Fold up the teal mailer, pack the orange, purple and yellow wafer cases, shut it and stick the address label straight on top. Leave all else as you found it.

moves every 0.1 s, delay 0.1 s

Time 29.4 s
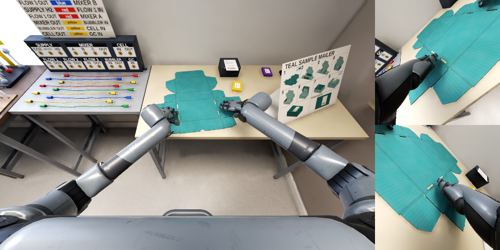C555 R559656369503600495467506594029t558603574i533642598m506655598r478644597e605594270 L473656358500600495492495400030t558397574i533358596m506344598r478356597e418613264 E500555

R491507479496501499500i500501498m500491510 L489506486i500499500m500510511
R491507479496501499500i500500501m500489511 L489506485496501500500m500511512r500501500
R492507479496502500500i500498503m500490511 L490507486496501500500m500512512
R492507480i500499502m500489512 L490507486496501500500m500511512
R492507480495501499500 L489507486495501500500
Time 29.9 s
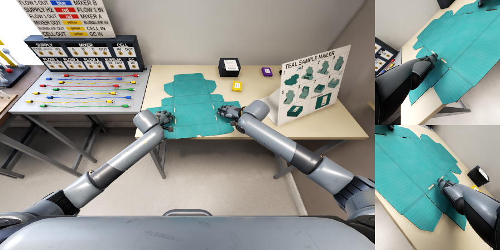C555 R555656360502600495470505595029t558603574i533643596m506655598r478644597e606597262 L469656351499600495489495401030t558397574i533357596m506345599r478357597e413612257 E500555

R492507479495501499500m500489512 L489507486495501500500m500512512r500499500
R491508479495502499500m500488513 L489507486495501501500m500512512
R491507479m500487514 L489507485495501501500m500513514
R492507478495501499500m500486514 L489507485495501500500m500513514
R492508478495501499500m500486514 L489507486495501500500m500514514
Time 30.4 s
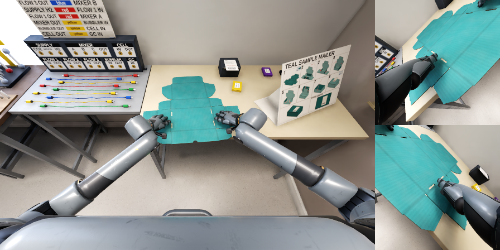C555 R550656349502600495473505596030t558603574i533643596m506655599r478644597e607599254 L463656343499600495485495401030t558397574i533357596m506345599r478355597e406611249 E500555

R491508479495502499500m500486514 L489507486495501501500m500513513
R491508479m500486514 L489507485495501501500m500513513
R492508479495501499500 L489508485495501500500m500515514
R492508478495502499500m500485514 L489507485495501500500
R491507478m500485515 L488507485495501501500m500515514
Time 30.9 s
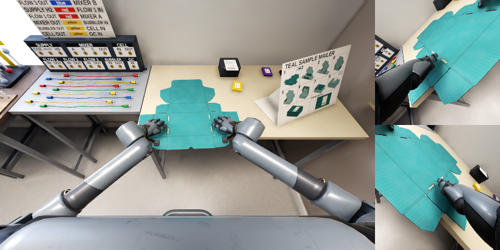C555 R546656340502600496476504597029t558603574i533643596m506654600r478644597e607601249 L459656337500600496482496402029t558397574i533357596m506346600r478356597e402609243 E500555

R491507478494501499500m500485515 L488508485495501501500m500515514
R492508480494502499500m500485514 L489508486
R495508486 L493508490m500515514
hold
Rm500485514
